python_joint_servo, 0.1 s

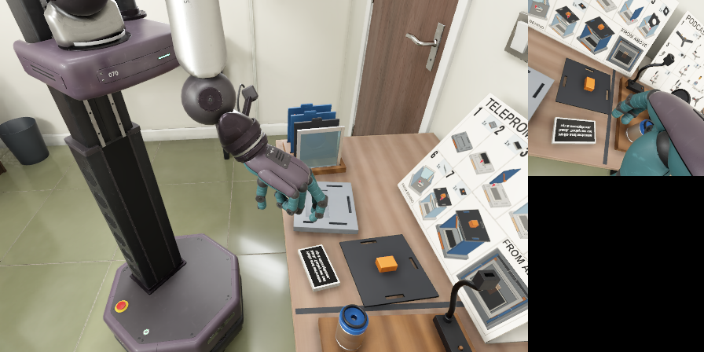R joints -7 53 -15 112 -53 -32 35, 529 24 187, -1 0 -100, 91 41 -1, 79, tips 15 0 124, 24 94 126, 6 94 125, -10 40 66, -21 39 60. Torso joints 878. Base. Camera 767 -311 592, -51 59 -63, 78 63 -4
arm.servo_j([-0.125, 0.921, -0.257, 1.957, -0.928, -0.553, 0.603])
arm.gripper.move(0.079)
arm.move_thumb(0.015, 0.000, 0.124)
arm.move_index(0.024, 0.094, 0.126)
arm.move_middle(0.006, 0.094, 0.125)
arm.move_ring(-0.010, 0.040, 0.066)
arm.move_little(-0.021, 0.039, 0.060)
torso.move(0.878)
base.move(0.000, 0.000, 0.000)

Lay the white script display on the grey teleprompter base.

arm.servo_j([-0.096, 1.129, -0.213, 1.745, -1.065, -0.610, 0.570])
arm.gripper.move(0.080)
arm.move_thumb(0.015, -0.001, 0.124)
arm.move_index(0.024, 0.094, 0.125)
